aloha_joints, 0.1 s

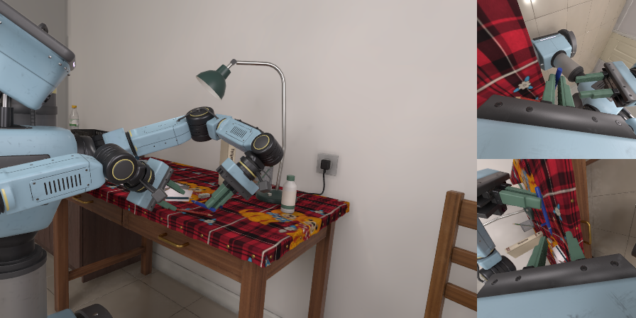R joints 86 -7 -79 84 -83 44 -100, 334 296 87, -15 84 -53, 2 -53 -85, 36. L joints -48 123 35 78 152 -99 -11, 394 371 73, -38 -55 -75, -17 -75 64, 7. Torso joints 16. Camera 981 -156 319, -68 72 -15, 71 70 7
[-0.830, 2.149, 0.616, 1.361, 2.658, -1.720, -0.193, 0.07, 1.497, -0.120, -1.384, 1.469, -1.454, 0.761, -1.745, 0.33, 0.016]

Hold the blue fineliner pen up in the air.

[-0.809, 2.099, 0.606, 1.397, 2.715, -1.691, -0.111, 0.00, 1.469, -0.151, -1.389, 1.439, -1.472, 0.720, -1.761, 0.33, 0.016]
